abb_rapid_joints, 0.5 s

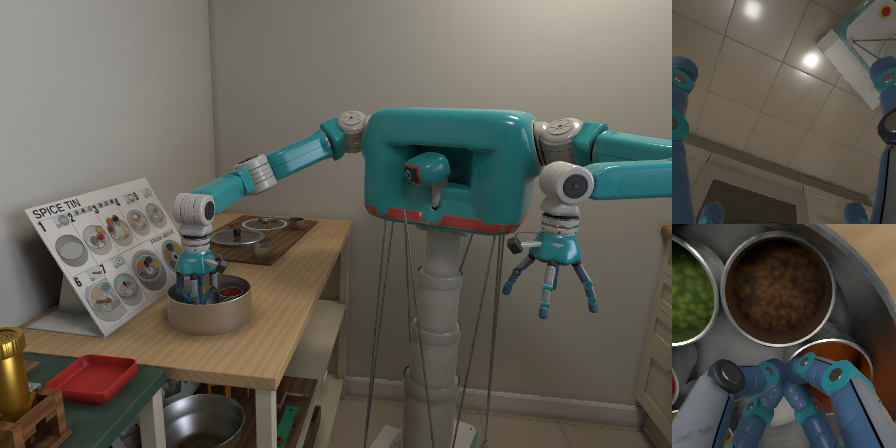R joints 54 44 -47 58 67 -84 71, 572 -379 45, 3 0 -100, 60 -80 2, 1, tips 0 -7 122, 8 0 122, 0 7 122, -7 0 123. L joints 56 74 -58 122 -96 86 -30, 376 311 148, 0 0 -100, 0 -100 0, 126, tips 0 73 123, 73 0 123, 0 -73 123, -73 0 123. Torso joints 525. Base. Camera 1271 359 492, -84 -47 -26, -49 87 2
T_ROB_R: MoveAbsJ [54.4,44.0,-46.9,57.6,66.5,-84.1,71.0], vmax, fine, tool0;
T_ROB_R: g_MoveTo 1.1;
T_ROB_R: Set_thumb [0.0,-7.0,122.4];
T_ROB_R: Set_index [7.7,0.0,122.5];
T_ROB_R: Set_middle [0.0,7.5,122.2];
T_ROB_R: Set_ring [-7.3,0.0,122.6];
T_ROB_L: MoveAbsJ [56.1,73.9,-58.3,122.3,-95.6,86.3,-30.2], vmax, fine, tool0;
T_ROB_L: g_MoveTo 126.1;
T_ROB_L: Set_thumb [0.0,72.7,123.1];
T_ROB_L: Set_index [72.8,0.0,123.1];
T_ROB_L: Set_middle [0.0,-72.8,123.1];
T_ROB_L: Set_ring [-72.8,0.0,123.1];
Set_torso [525.3];
Set_base [0.0,0.0,0.0];

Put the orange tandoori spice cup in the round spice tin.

T_ROB_R: MoveAbsJ [54.3,44.1,-46.9,57.8,66.6,-84.2,71.1], vmax, fine, tool0;
T_ROB_R: g_MoveTo 9.8;
T_ROB_R: Set_thumb [0.0,-11.3,123.0];
T_ROB_R: Set_index [11.8,0.0,122.9];
T_ROB_R: Set_middle [0.0,11.7,122.7];
T_ROB_R: Set_ring [-11.6,0.0,123.1];
Set_base [0.1,0.0,0.0];
